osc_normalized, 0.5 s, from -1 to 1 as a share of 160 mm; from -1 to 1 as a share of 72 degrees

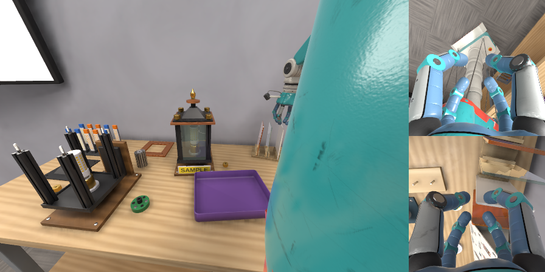R 148 -763 976, 1 0 -100, -36 -93 -1, 28, tips 0 -21 123, 21 0 123, 0 20 123, -20 0 123. L 271 331 1183, -1 2 -100, 98 17 0, 35, tips 0 24 123, 24 0 123, 0 -25 123, -24 0 123. Base. Head -57 24. Camera 126 -78 1167, 49 -77 -41, -84 -54 0

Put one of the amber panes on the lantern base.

[-0.270, -0.366, -0.070, 0.003, 0.006, -0.137, 0.56, 0.000, 0.000, 0.000, 0.000, 0.000, 0.000, 0.000, 0.000, 0.000, 0.000, 0.000, 0.000, 0.000, 0.000, 0.000, 0.000, 0.000, 0.000, 0.44, 0.000, 0.000, 0.000, 0.000, 0.000, 0.000, 0.000, 0.000, 0.000, 0.000, 0.000, 0.000, 0.000, 0.000, 0.000, 0.000, 0.000]
